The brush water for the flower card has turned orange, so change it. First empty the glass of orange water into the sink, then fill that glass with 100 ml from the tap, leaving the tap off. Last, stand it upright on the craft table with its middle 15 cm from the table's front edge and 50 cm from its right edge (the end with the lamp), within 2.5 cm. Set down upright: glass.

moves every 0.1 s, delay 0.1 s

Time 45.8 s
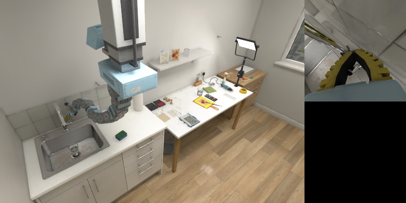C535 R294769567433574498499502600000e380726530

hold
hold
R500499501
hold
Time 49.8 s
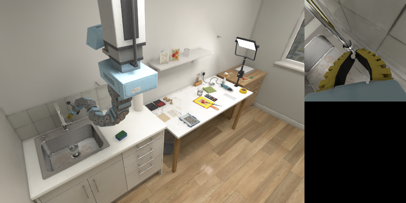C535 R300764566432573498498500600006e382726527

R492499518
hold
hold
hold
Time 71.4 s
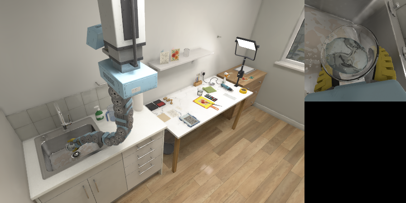C535 R312810517420558512454427551069e417760492

hold
hold
hold
hold
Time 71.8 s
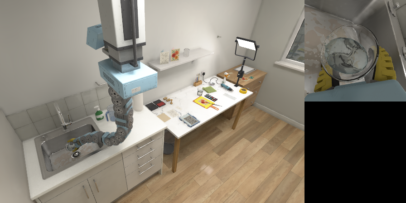C535 R312810517420558512454427551069e417760492

hold
hold
hold
hold
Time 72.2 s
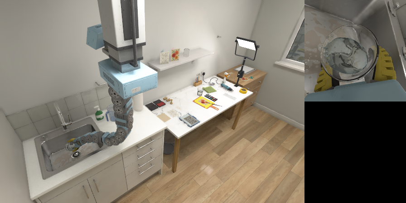C535 R312810517420558512454427551069e417760492

hold
hold
hold
hold
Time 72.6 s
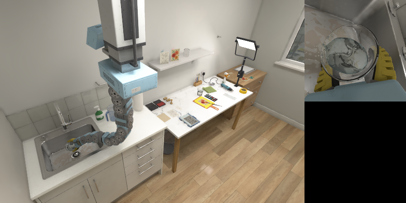C535 R312810517420558512454427551069e417760492

hold
hold
hold
hold
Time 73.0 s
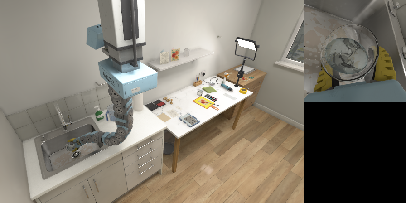C535 R312810517420558512454427551069e417760492

hold
hold
hold
hold
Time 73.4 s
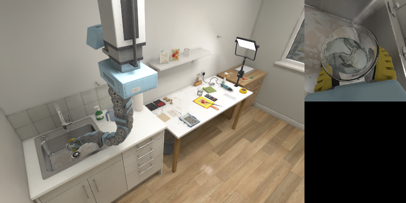C535 R312810517420558512454427551069e417760492

hold
hold
hold
hold
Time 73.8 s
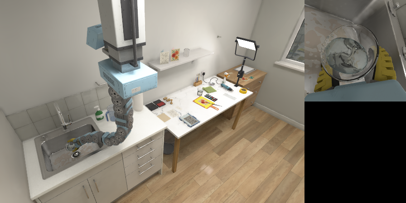C535 R312810517420558512454427551069e417760492

hold
hold
hold
hold
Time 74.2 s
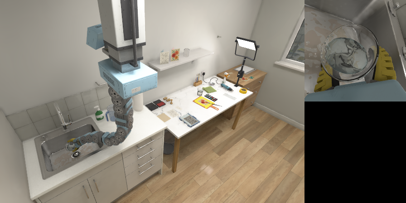C535 R312810517420558512454427551069e417760492

hold
hold
hold
hold
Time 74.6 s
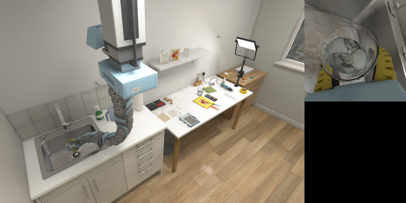C535 R312810517420558512454427551069e417760492

hold
hold
hold
hold
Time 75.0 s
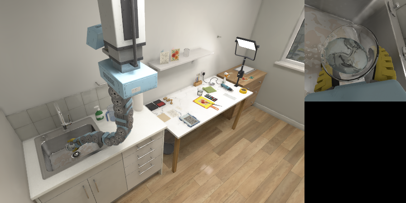C535 R312810517420558512454427551069e417760492

hold
hold
hold
hold
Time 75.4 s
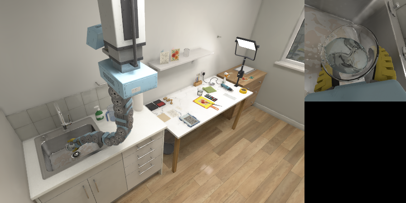C535 R312810517420558512454427551069e417760492

hold
hold
R500499500502499500500
R500499500503498500500
